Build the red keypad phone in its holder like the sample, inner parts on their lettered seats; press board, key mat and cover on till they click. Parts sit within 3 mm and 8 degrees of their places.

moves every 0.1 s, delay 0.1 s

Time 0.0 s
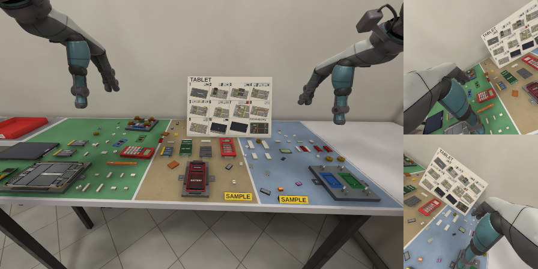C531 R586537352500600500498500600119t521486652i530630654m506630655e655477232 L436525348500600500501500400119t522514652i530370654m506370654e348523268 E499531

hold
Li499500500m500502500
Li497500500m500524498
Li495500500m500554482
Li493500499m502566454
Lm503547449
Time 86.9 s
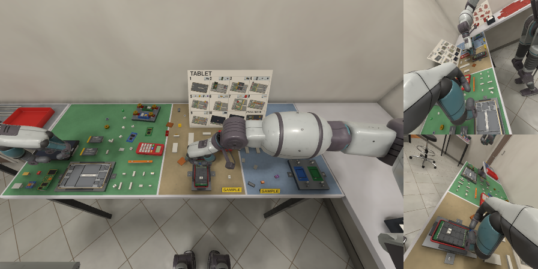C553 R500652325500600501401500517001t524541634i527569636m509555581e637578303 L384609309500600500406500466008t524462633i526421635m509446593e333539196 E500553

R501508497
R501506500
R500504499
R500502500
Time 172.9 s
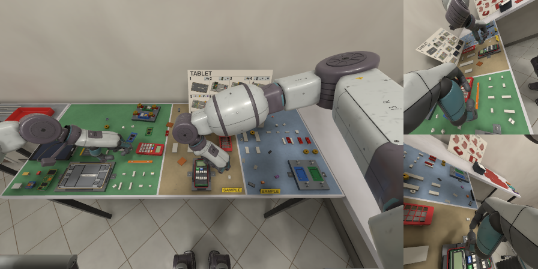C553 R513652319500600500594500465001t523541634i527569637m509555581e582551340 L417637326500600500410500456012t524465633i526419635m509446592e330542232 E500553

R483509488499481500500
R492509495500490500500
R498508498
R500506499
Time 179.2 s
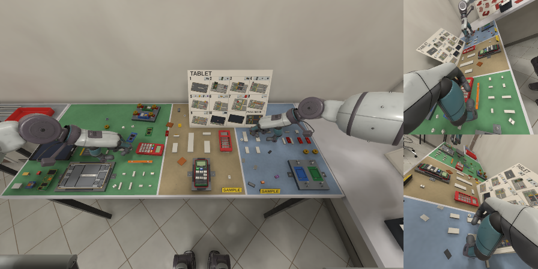C553 R580652362500600499414500551017t524531633i525584635m509554593e665547271 L417637326500600500410501456012t524465633i526419635m509446592e330542232 E500553

R519499514501529500500e506505484
R519501513501529499500e506514482
R520501513501530499500e504519484
R521500514501530499500e503518487
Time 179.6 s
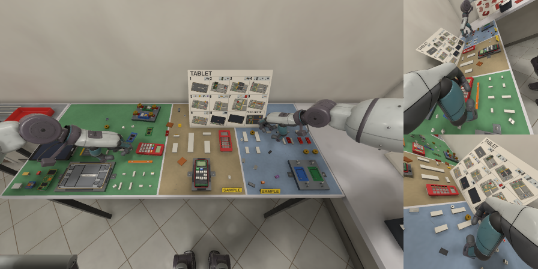C553 R588652367499600499443501582017t524531633i525584635m509554593e668551265 L417637326500600500410501456012t524465633i526419635m509446592e330542232 E500553

R522500515501532499500e501515492
R524501517501535499500
R525499519502539498500
R527501520501542498500
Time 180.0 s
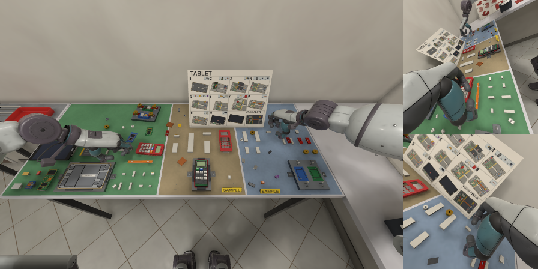C553 R599652374498600499489501599017t524531633i525584635m509554593e668556263 L417637326500600500410501456012t524465633i526419635m509446592e330542232 E500553

R529500521501544498500
R531500522500545499500e488511526
R529500522500544499500e485510531
R527500520500541498500e483511532
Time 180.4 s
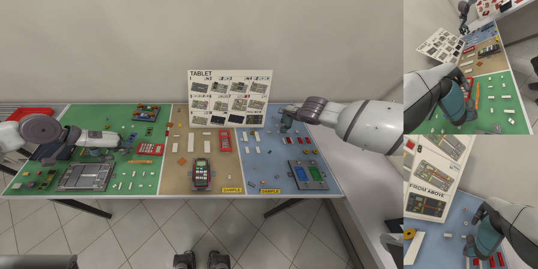C553 R612652382498600500550501586017t524531633i525584635m509554593e663560272 L417637326500600500410500455012t524465633i526419635m509446592e330542232 E500553

R523500517500536497500e483512530
R517502513500528498500e485511526
R511504510499521498500e487509520
R506505506499512498500
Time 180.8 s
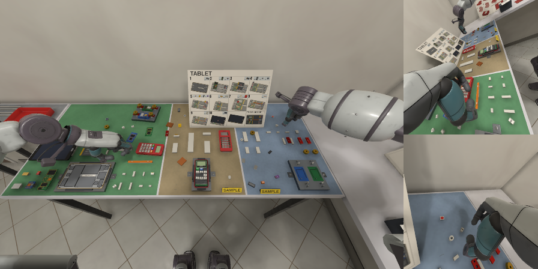C553 R621652388498600501583501556017t524531633i525584635m509554593e659563279 L417637326500600500410500456012t524465633i526419635m509446592e330542232 E500553

R503506504500506498500
R501508501500502499500
hold
R499500501
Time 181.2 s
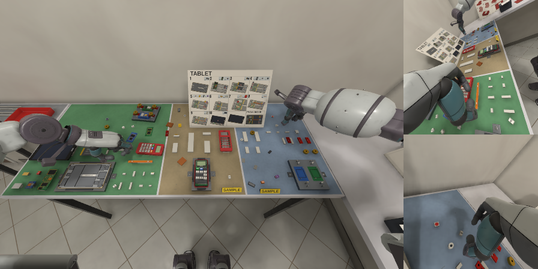C553 R623655390499600500589500546017t524531633i525584635m509554593e656566283 L417637326500600500410500456012t524465633i526419635m509446592e330542232 E500553

hold
hold
R500500500
hold
hold
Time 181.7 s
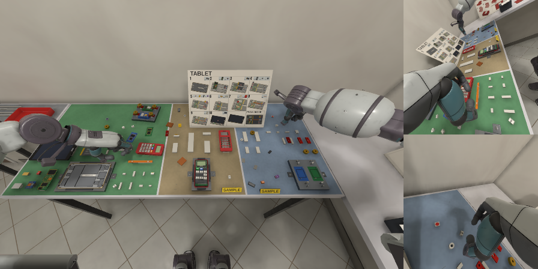C553 R623655390500600500589500546017t524531633i525584635m509554593e656566283 L417637326500600500410500456012t524465633i526419635m509446592e330542232 E500553

R498506503500501500500t500502500i500498500
R497511507500502500500t500505500i501495500
R496516509
R497517508500501500500i501495500
R498517504500501500500t500502500i500495500
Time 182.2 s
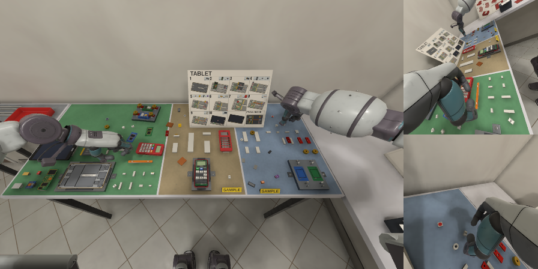C553 R622660393500600500590500544011t524536633i526580635m509554593e653569287 L417637326500600500410500456012t524465633i526419635m509446592e330542232 E500553

R499513501i500495500
R500508500t500502500i501495500
R500505500t500503500i501495500
Rt500504500i501495500
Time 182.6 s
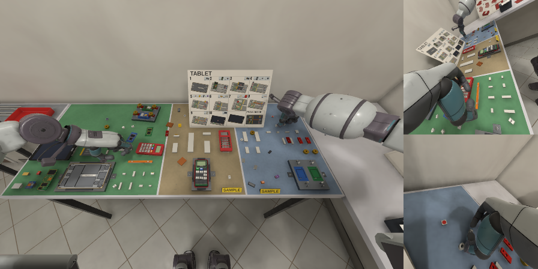C553 R621665394500600500590500543006t524538634i527574635m509554593e652571288 L417637326500600500410500456012t524465633i526419635m509446592e330542232 E500553

Rt500504500i500495500
Rt500504499i500495500
Rt500500499i499500500
Rt500502498i500498498m500500499
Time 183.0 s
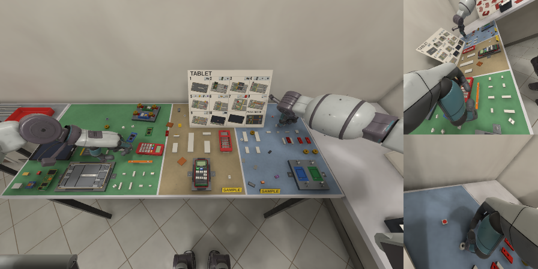C553 R621665394500600500590500544001t524541634i527570636m509554593e652571288 L417637326500600500410500456012t524465633i526419635m509446592e330542232 E500553

Rt500503498i501497497m500499496
hold
Rt501504499i501496498m500500496
R500498500t500504499m500500496
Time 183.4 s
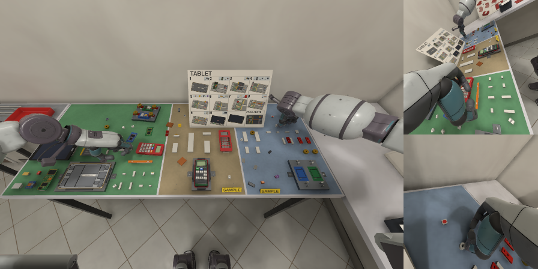C553 R621666394500600500590500544000t524541633i527570635m509553589e652571288 L417637326500600500410500456012t524465633i526419635m509446592e330542232 E500553

R500491500m500500496
R498481499m500500496e504489499
R491470493500495500500
R482465486500488500500m500501497
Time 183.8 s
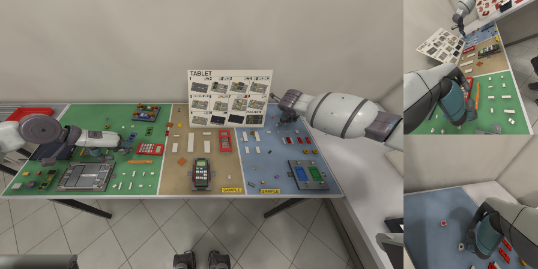C553 R621660393500600500590500544000t524541633i528570635m509554584e654568286 L417637326500600500410500456012t524465633i526419635m509446592e330542232 E500553

R467475475500479500500
R455488467500471500500
R449498462499467500500e514492478
R447500461499466500500e512492480
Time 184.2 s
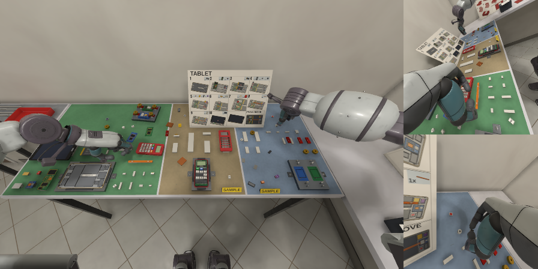C553 R606651383500600501570499571001t524541633i528570635m509555582e660563278 L417637326501600500410501456012t524465633i526419635m509446592e330542233 E500553

R446501461500466501500e510493482
R447501461500466501500
R447501461499466501500
R447501461499466501500
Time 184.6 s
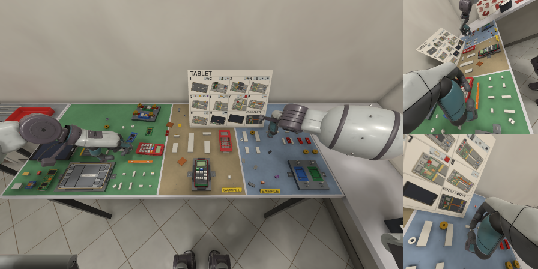C553 R584651366501600501529499596001t524541633i528570635m509555582e663562271 L417637326501600500410501456012t524465633i526419635m509446592e330542232 E500553

R446501461499465501500e503498494
R446502461499465501500e501498499
R447501461499466501500e499499503
R447501461499466501500e497501507
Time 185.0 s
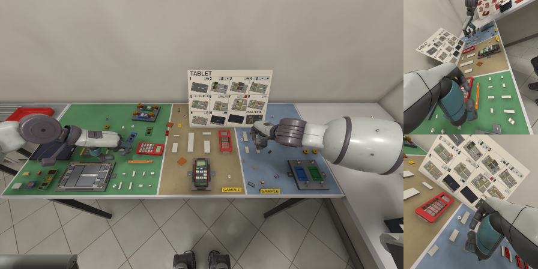C553 R562651350501600500480500598001t524541633i528570635m509555582e664561271 L417637326500600500410500455012t524465633i526419635m509446592e330542232 E500553

R446500461500466501500e494502512
R446501461499465501500e491502519
R446502461499465501500e488502525
R446501462499466501500e483502531
